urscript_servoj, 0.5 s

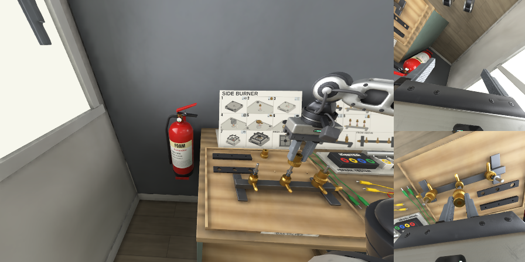R joints 63 112 -58 121 -78 91 -132, 254 -467 175, 0 0 -100, 60 80 0, 24. L joints 147 3 -133 45 -27 111 -150, 455 101 477, 0 0 -100, 0 100 0, 110. Torso joints 429. Base. Head -29 32. Camera 119 -43 464, 75 -41 -52, -48 -88 0
servoj([1.1073, 1.9579, -1.0181, 2.1061, -1.3652, 1.5883, -2.3062]) # right
rq_move(198) # right
servoj([2.5681, 0.0572, -2.3287, 0.7794, -0.4747, 1.9367, -2.6140]) # left
rq_move(0) # left
set_torso([0.429])
set_base([0.000, 0.000, 0.0000])
set_head([-0.5008, 0.5513])

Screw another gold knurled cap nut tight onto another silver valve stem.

servoj([1.0587, 1.9586, -1.1373, 2.1283, -1.4375, 1.4371, -2.3013]) # right
rq_move(210) # right
set_base([0.000, 0.000, -0.0003])
